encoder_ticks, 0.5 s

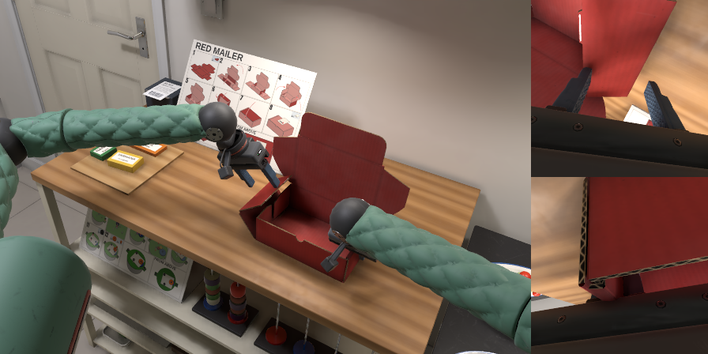R joints 112 45 -111 118 71 -70 80, 771 -154 24, 50 -1 -87, 3 100 0, 9. L joints 95 49 -83 112 88 -69 69, 782 119 106, 35 -38 -86, 1 92 -40, 68. Torso joints 467. Base. Camera -3 -335 817, 69 39 -61, 52 -85 4
3319,2558,783,3393,2855,1252,2953,9,3133,2600,1106,3321,3049,1260,2829,68,467,0,0,2048

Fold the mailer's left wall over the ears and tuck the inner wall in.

3313,2560,777,3397,2825,1260,2965,9,3122,2555,1077,3369,2877,1297,2967,51,466,0,0,2048
